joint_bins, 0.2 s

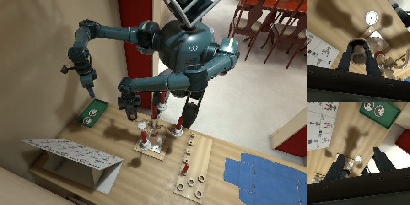R joints 109 65 -98 103 -80 98 85, 437 -339 361, 0 -1 -100, -74 -67 1, 66. L joints 103 -15 -112 71 -69 73 114, 408 -139 238, 0 4 -100, -55 83 3, 30. Torso joints 444. Base. Camera 840 176 961, -59 -26 -77, -41 91 1

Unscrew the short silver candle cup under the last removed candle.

128 128 128 128 128 128 128 154 137 124 118 128 142 120 208 49 127 128 128 128
